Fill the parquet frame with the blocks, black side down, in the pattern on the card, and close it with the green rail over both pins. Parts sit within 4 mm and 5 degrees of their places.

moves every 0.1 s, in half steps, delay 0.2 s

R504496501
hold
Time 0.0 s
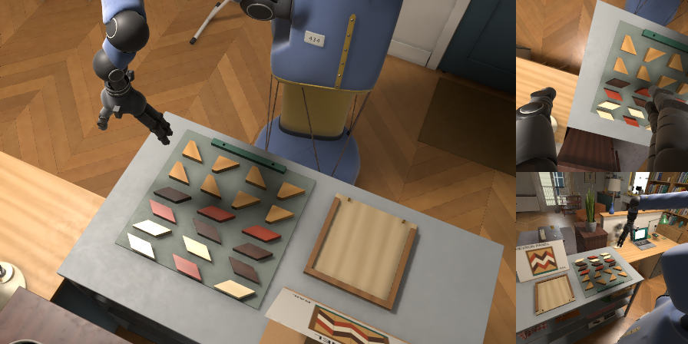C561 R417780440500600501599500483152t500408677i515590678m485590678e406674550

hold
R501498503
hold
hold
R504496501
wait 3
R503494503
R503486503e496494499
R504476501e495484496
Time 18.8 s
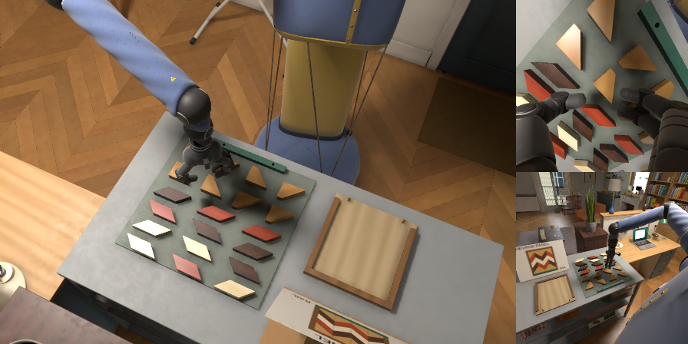C561 R462829432500600500593500536049t500464660i515535661m485535661e385704495

R504506501
R504506501
R503506503
R503506503
R501506503
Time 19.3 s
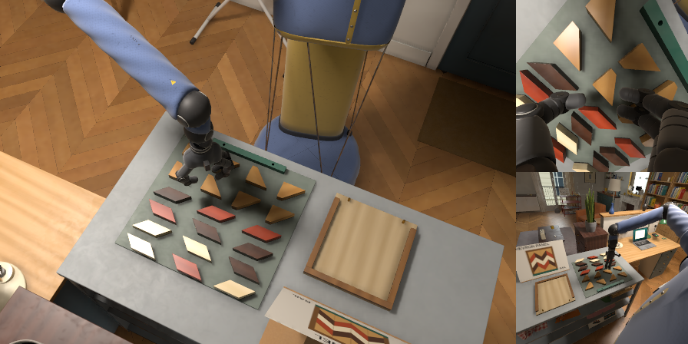C561 R462832432500600500593500536049t500464660i515535661m485535661e385705495

R502506501
R502506501
R504506501
R504506501
R502504501
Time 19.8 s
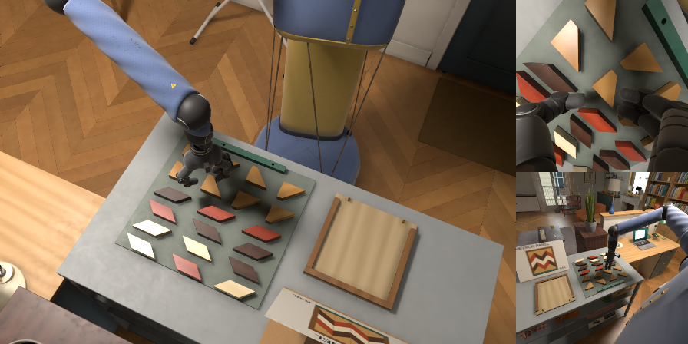C561 R461834432500600500593500536049t500464660i515535661m485535661e385706495

R502504501
R502504501
R503504503
R503502503
R502500501
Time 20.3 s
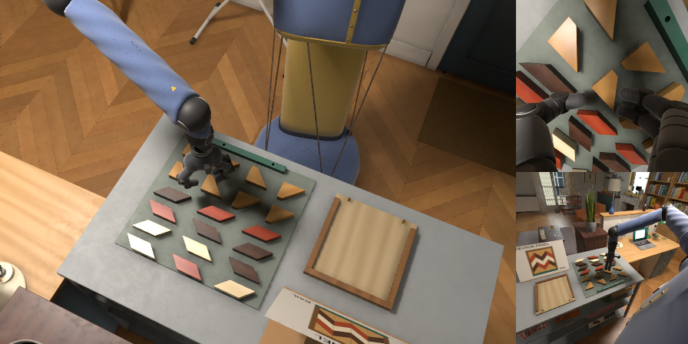C561 R461836432500600500593500536049t500464660i515535661m485535661e386708494

R502500501
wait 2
R504498501
hold
R501498503
R501498503
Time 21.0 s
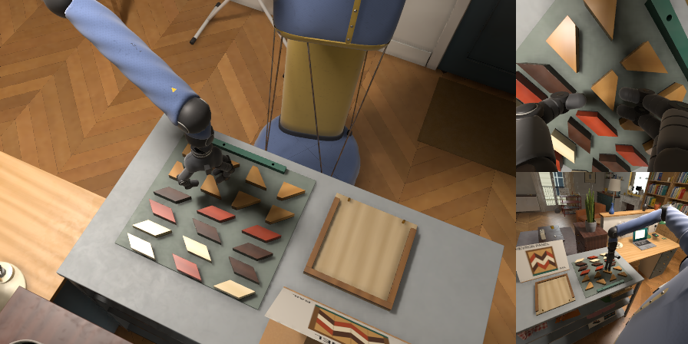C561 R462837432500600500593500536049t500464660i515535661m485535661e386708494

hold
hold
R505508504500502500500
R506520507500504500500
R504530506e501512496
R503532503e502514490
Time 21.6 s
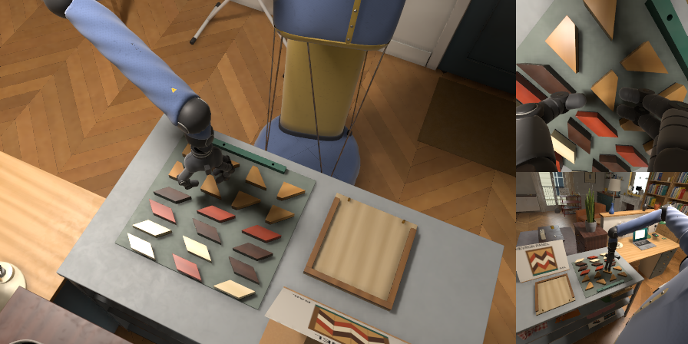C561 R462838432500600500593500536049t500464660i515535661m485535661e386709494

R504530501
R503524503
R502510501
R502500501
hold
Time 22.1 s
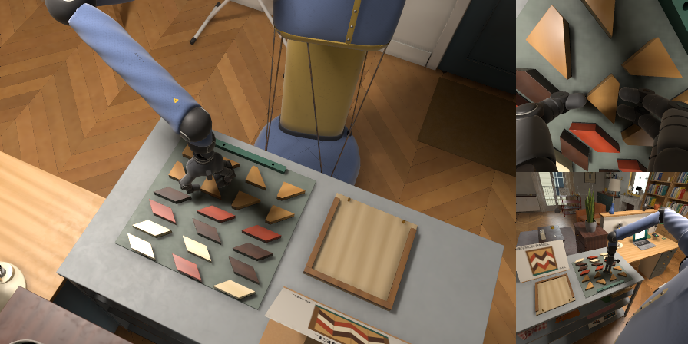C561 R462847433500600500594500535049t500464660i515535661m485535661e387713492

hold
Rt500504499i500496499m500496499
Rt500505499i500495499m500495499
Rt500500499
Ri500501500m500501500
Rt500502500i500500499m500499500
hold
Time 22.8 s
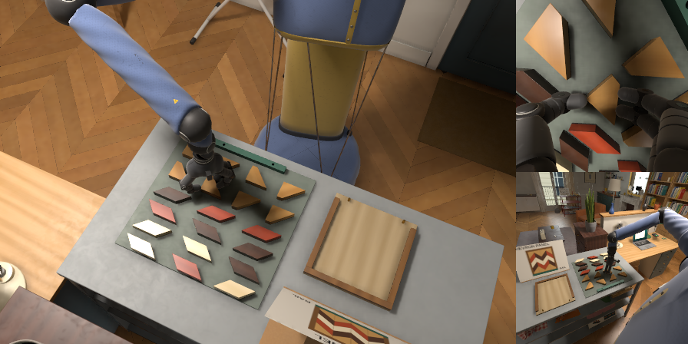C561 R462847433500600500594500535045t500465659i515532661m485532661e387713492

R504496501t500504499i500498499m500498499
R504480501
R506460500m500497498
R515452495500496500500t500504498i500496499m500496498
R528458488502490501500t500505498i500495499m500495498
R548474471502484501500
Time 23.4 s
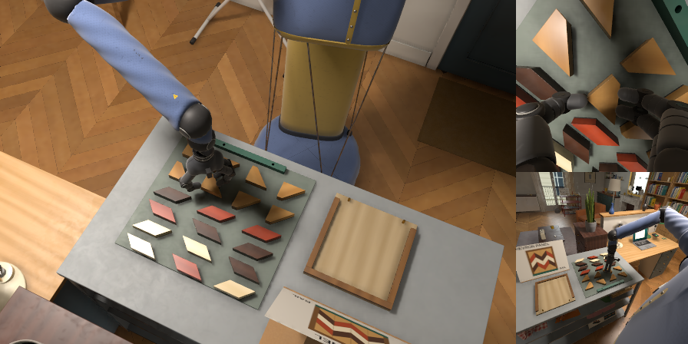C561 R463842433500600500594500535044t500466659i515533660m485533660e386711493

R565490459500478500500t500506498i500495499e544490436
R586498450500472500500
R598496442499468502500
R603498439499466502500
R606496436500464500500e583498414
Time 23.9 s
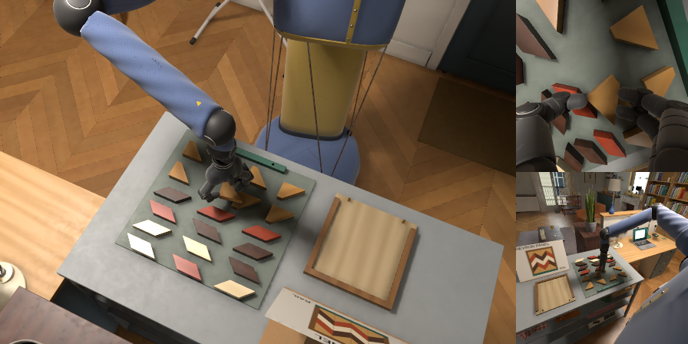C561 R480838422500600500585500553044t500466659i515533660m485533660e397708478

R606496436500464500500e591492415
R606494436498464499500i500494498m500494499
R607494434498464499500
R606500436498464499500
R606496436498464499500e599500440
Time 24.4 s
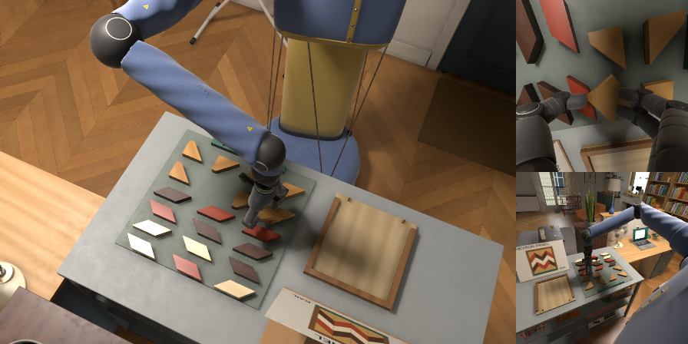C561 R508838403500600501561500579044t500466659i515533660m485533660e422706454

R606496436498464499500e604496444
R606496436498466499500e608496448
R606496436497466501500
R606496436497464501500
R606498436498464499500
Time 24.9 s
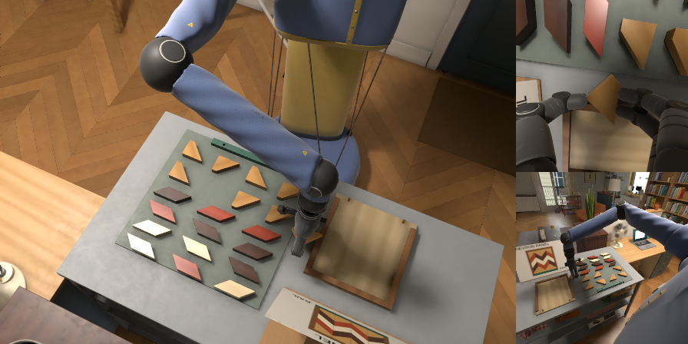C561 R538838385500600501531499595044t500466659i515532660m485532661e451706437

R605496436498464499500
R605498436497464501500
R606496436497464501500e630502480
R606496438498466499500e636504487
R598498442496468499500
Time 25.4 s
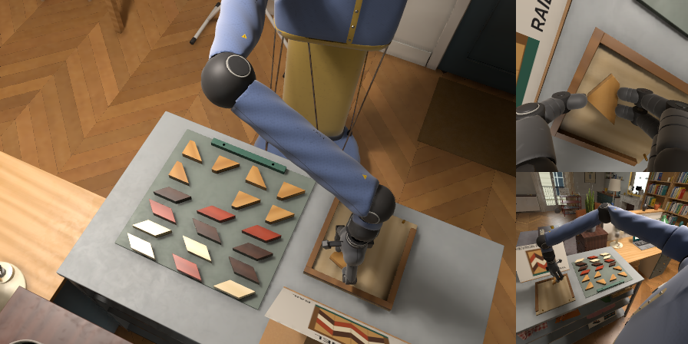C561 R567838366500600501496499600044t500466659i515532660m485532661e485707427

R588498446496470499500
R568500458497476501500
R550498470497484501500
R527498485496490499500
R511498494
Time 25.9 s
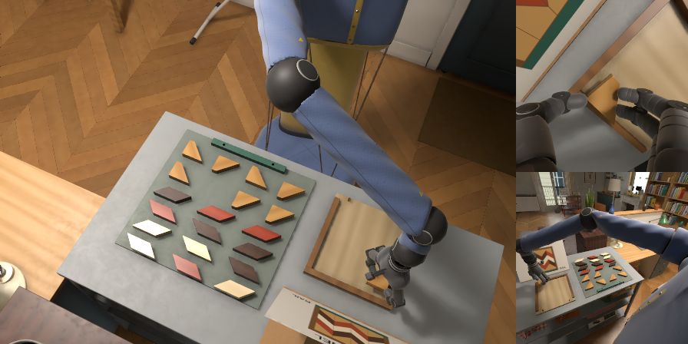C561 R590838352500600501469499595044t500466659i515532660m485532661e520709426

R501500498
R501502503
hold
R501500503
hold
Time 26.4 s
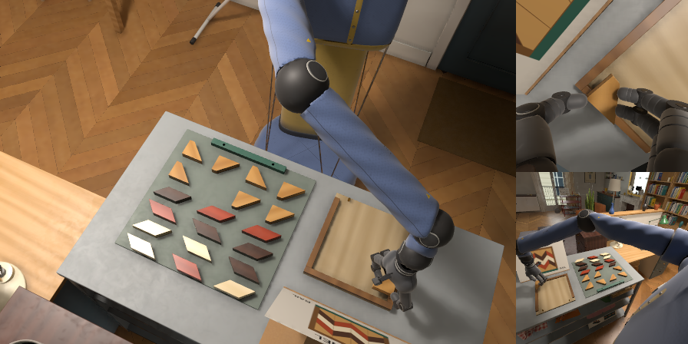C561 R593839350500600500466500594044t500466659i515532660m485532661e525710426

hold
R499496502
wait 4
R499498504
hold
hold
hold
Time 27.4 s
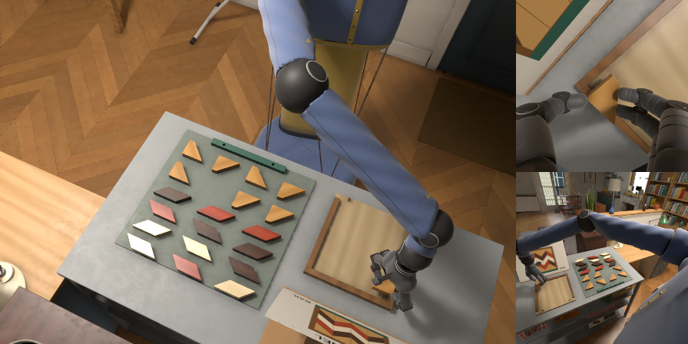C561 R593839350500600499466501594044t500466659i515532660m485532661e524710426

R493498502
R487500499500498500500
R489502500
R496506500
R500512500
R500516500
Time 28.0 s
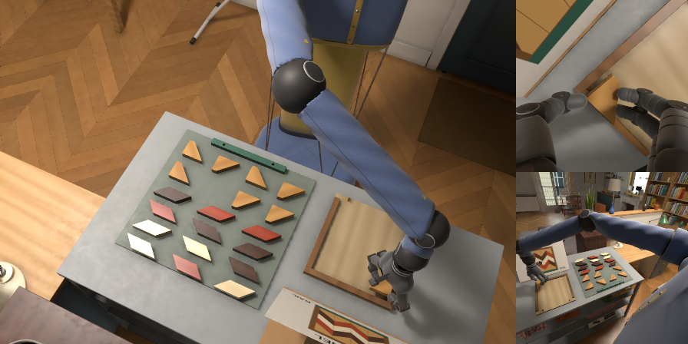C561 R591840349501600500465501594044t500466659i515532660m485532661e523710426

R501518498
R504518495
R503514497t500507497m500495499
R502506501
hold
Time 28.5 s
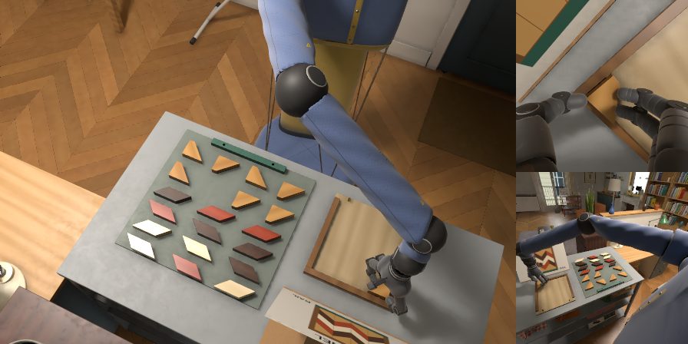C561 R591845348501600500465500594044t500466659i515532660m485532661e525714426

hold
Rt500505498i500495498m500496499
Rt500502499i500498499m500499499
Rt500499500i500501500m500501500
Rt500498500i500502500m500502500
Rt500496500i500504502m500504501
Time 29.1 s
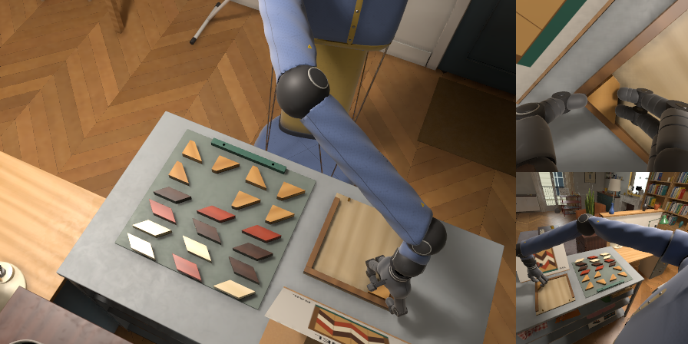C561 R591846348501600500465501594044t500466659i515532660m485532661e526715426

Rt500497501i500503501m500503501
R499494502i500501501
R495478507t500500501
R489460513t500501500
R467460530
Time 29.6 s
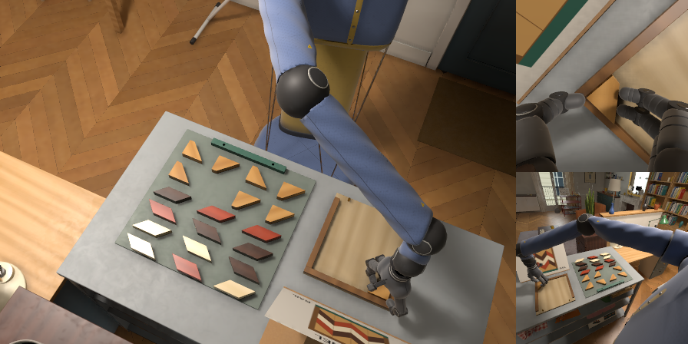C561 R591845348500600500465501594051t500462660i515536662m485536662e526715426

R442472548
R421484566502500501500
R407494580e378476504
R399498583e373476511
R401500584e378480517
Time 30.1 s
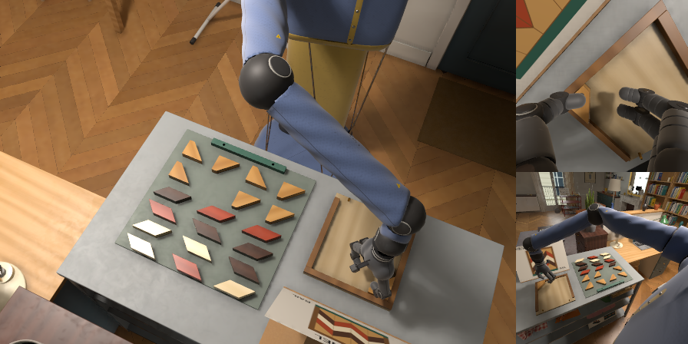C561 R577838360500600499465501594050t500463660i515535662m485536662e505705425

R403498583
R403500584
R401500584
R401500584e394490536
R401500584e399488540
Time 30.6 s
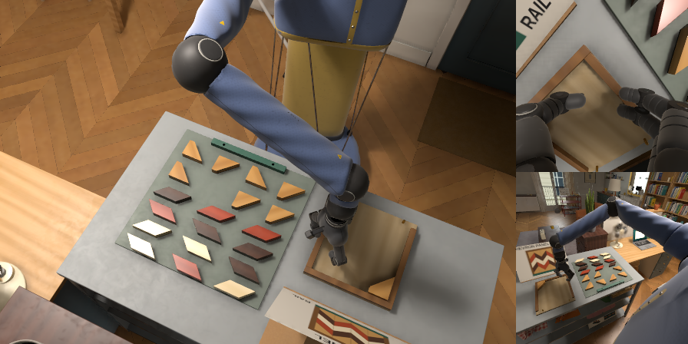C561 R549838383500600499465501594050t500463660i515535662m485536662e470699431

R404500581e399492544
R412504577e407496545
R421510570
R442514550
R465514529
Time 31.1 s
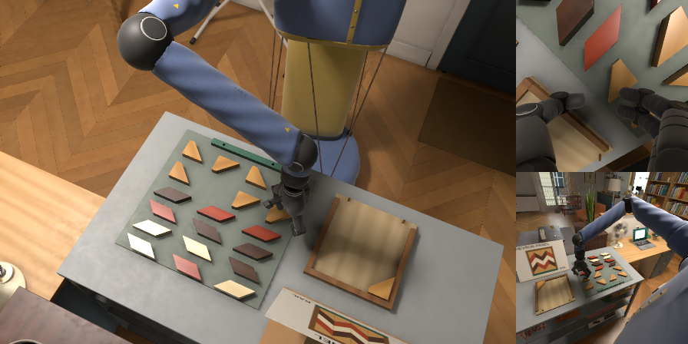C561 R523839404501600499465501594050t500463660i515535662m485536662e441695443

R486510514
hold
hold
hold
R501498503
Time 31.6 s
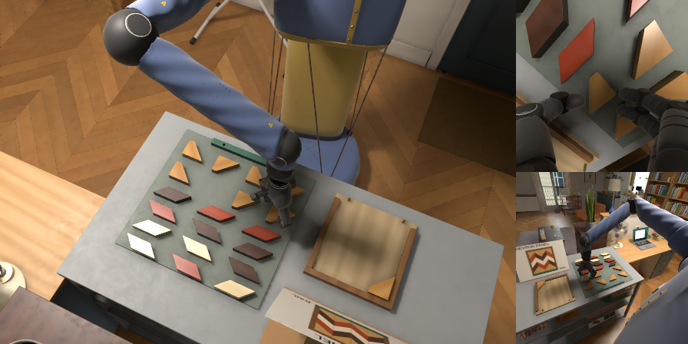C561 R516841410500600500465500594050t500463660i515535662m485536662e433697447

hold
hold
hold
R504498500
hold
R504498501
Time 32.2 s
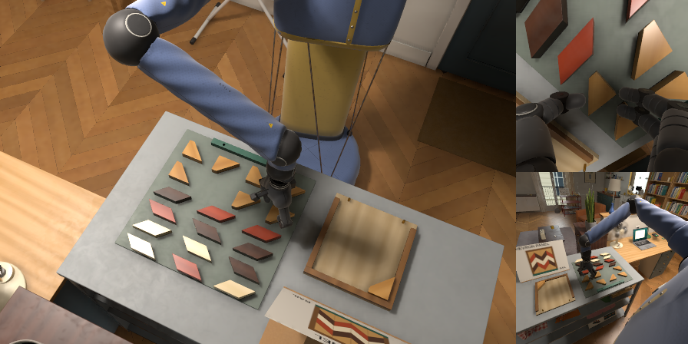C561 R516841410500600500465500594050t500463660i515535662m485536662e433697447

hold
hold
R504510501500502500500t500503499i500497499m500497499
R504522500t500502500i500499500m500498500
R504526500t500502499i500498499m500497499
R503524499i500500499m500499500
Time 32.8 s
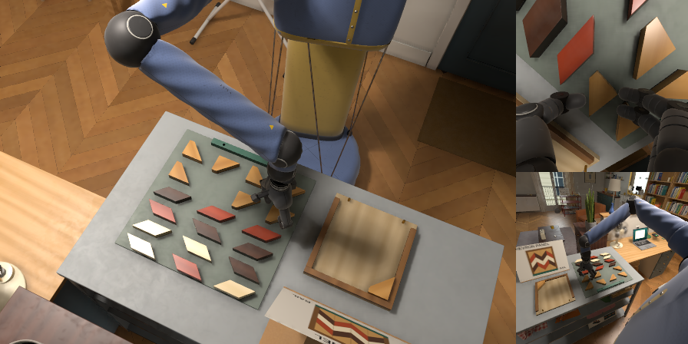C561 R516843410500600500466500594047t500464659i515534661m485535661e433698447

R503514499t500502499i500498499m500498499
Rt500505498i500496498m500496498
Rt500501500i500499500m500499499
Rt500499500m500501500
Rt500503501i500497501m500496501
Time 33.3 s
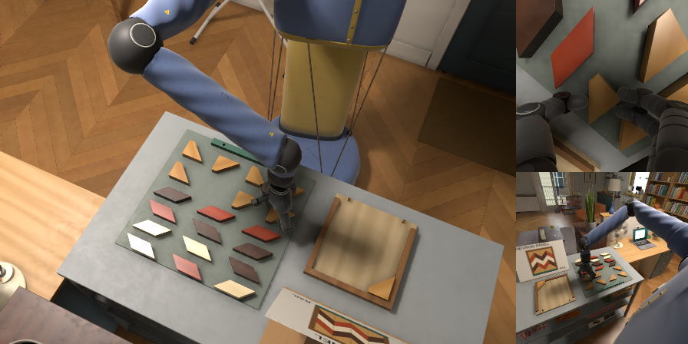C561 R517848409500600500466500594040t500468658i515531660m485531660e434702446

Rt500505500i500495500m500495500
Rt500505500i500495500
Rt500499500i500500499m500495500
Rt500500499i500498499m500499500
Rt500502499i500497499m500498499
Rt500504499i500496499m500498499
Rt500504499
R504494501m500497499
R504478501e499484502
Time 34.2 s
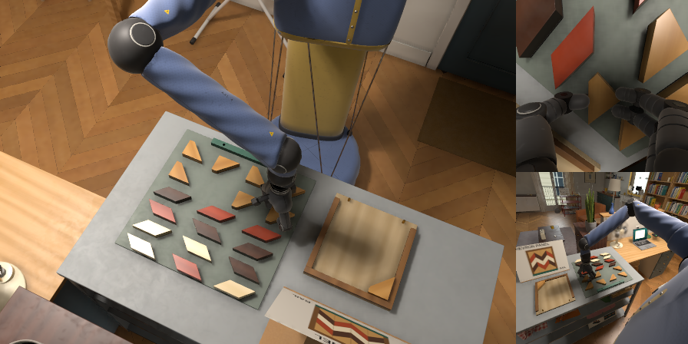C561 R517848409500600500466500594036t500469658i515530660m485527660e434702446

R504458500500498500500
R514450491500490500500
R528456479500482500500
R548476461499466502500
R567490444499450502500
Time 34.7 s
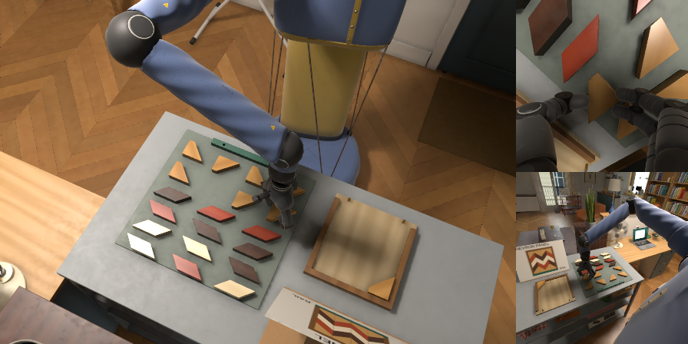C561 R518841408501600500463500593036t500470659i515530660m485527660e435696446

R583498429500438500500t500504498m500496498e597490454
R593498420500430500500t500505498i500495498e615486453
R596496419499426502500t500506498
R597494417498424499500
R597494416498424499500
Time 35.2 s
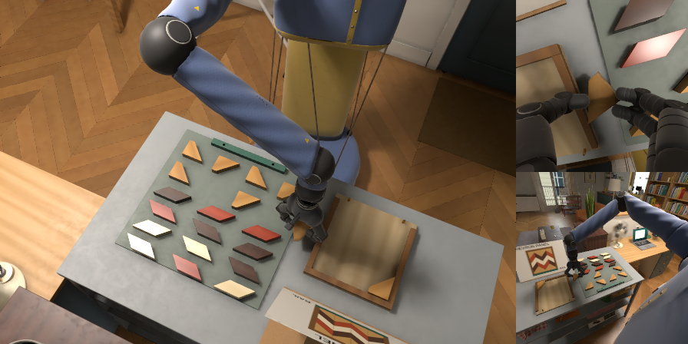C561 R537838391500600501423500564036t500470659i515529660m485527660e458691436

R597496417498426499500
R593498420498430499500e622516479
R585498426498436499500e605528485
R567498443496448499500e582534489
R548498459496462500500e552540492
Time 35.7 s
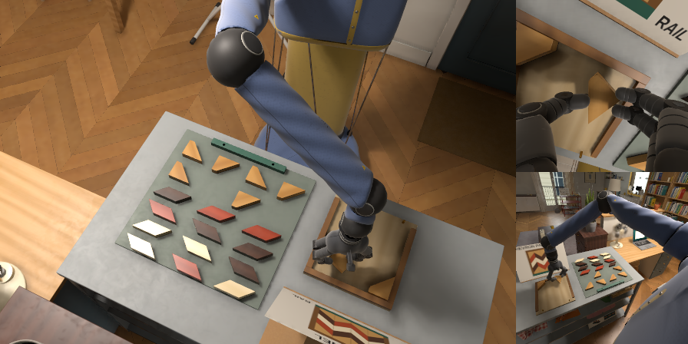C561 R563838368500600501400500497036t500470659i515529660m485527660e492691428

R528498477497478501500e532534495
R514498491498488499500e520518497
R505500498t500505498i500496499
R502502501t500504498m500497498
R501502503
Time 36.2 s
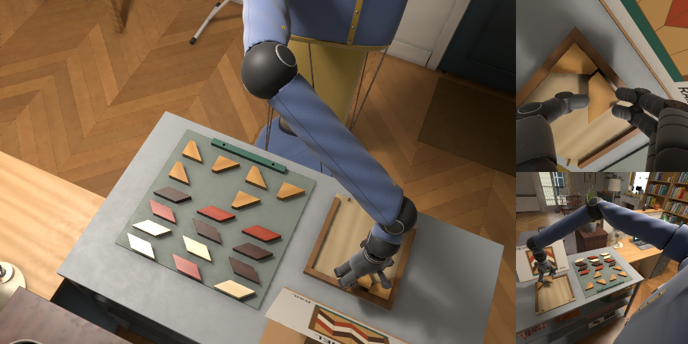C561 R575838357500600501406500465036t500470659i515529660m485527660e506697426

hold
hold
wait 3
R499498502
hold
hold
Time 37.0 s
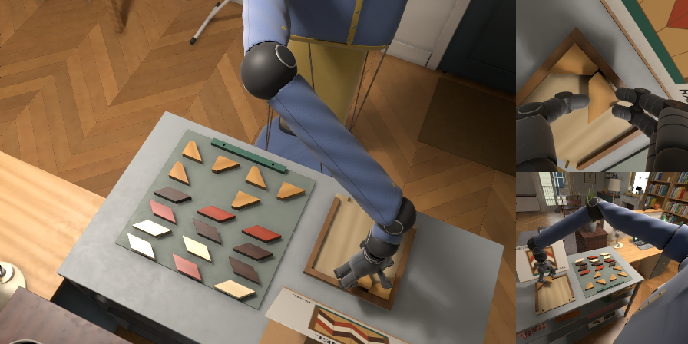C561 R575839357501600500406501465036t500470659i515529660m485527660e506698426

hold
R500500504
R500504506
R500506504
R501506503
R504510500
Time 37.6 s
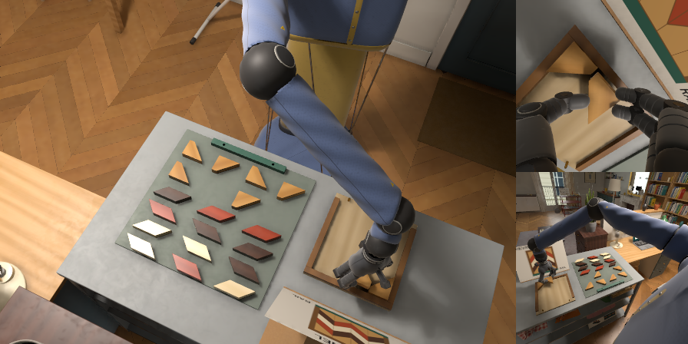C561 R574840358501600500406501465036t500470659i515529660m485527660e506698426

R505516498
R506520496
R503520497e510536497
R503514499e499538497
R500506500e496530499
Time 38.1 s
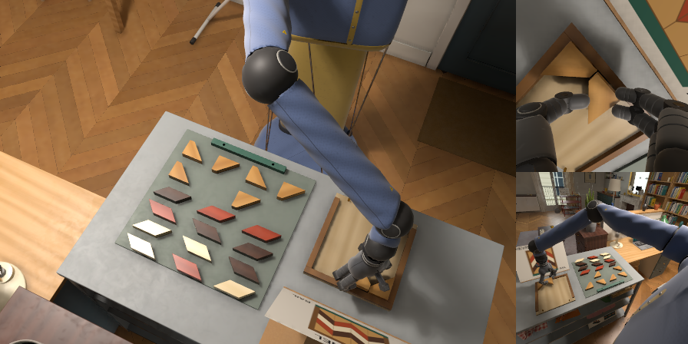C561 R575844357501600500406501465036t500470659i515529660m485527660e507701426

Re503516499
hold
Ri500497499m500497499
Rt500505498
Rt500503498i500498499m500498499
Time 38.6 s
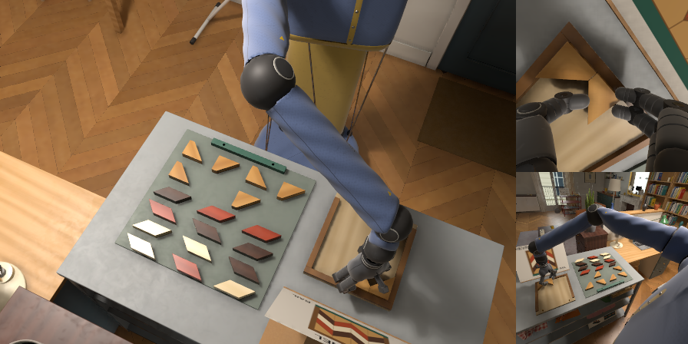C561 R575846357501600500406501465036t500469659i515529660m485527660e506706425

Rt500501500i500499500m500499500
Rt500499500i500501500m500501500
Rt500498500i500502500m500502500
Rt500496500i500504500m500504500
Rt500494501i500506501m500507501
hold
